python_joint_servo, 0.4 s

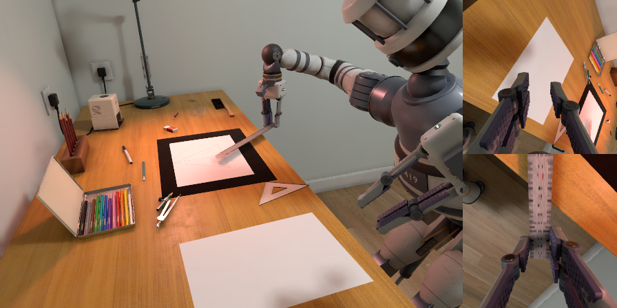R joints 132 109 98 118 95 109 -29, 247 -492 780, 0 0 -100, 62 -79 0, 24. L joints 153 88 103 141 104 79 -74, 359 243 923, 62 -30 -73, 49 -57 66, 28. Torso joints 310. Camera 633 573 1201, -19 -88 -43, -97 24 -6
right.servo_j([2.307, 1.900, 1.707, 2.052, 1.666, 1.898, -0.504])
right.gripper.move(0.024)
left.servo_j([2.666, 1.536, 1.797, 2.462, 1.822, 1.385, -1.296])
left.gripper.move(0.028)
torso.move(0.310)

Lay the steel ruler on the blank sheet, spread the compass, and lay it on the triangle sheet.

right.servo_j([2.247, 1.872, 1.837, 2.020, 1.715, 1.959, -0.496])
right.gripper.move(0.014)
left.servo_j([2.646, 1.535, 1.821, 2.461, 1.823, 1.387, -1.296])
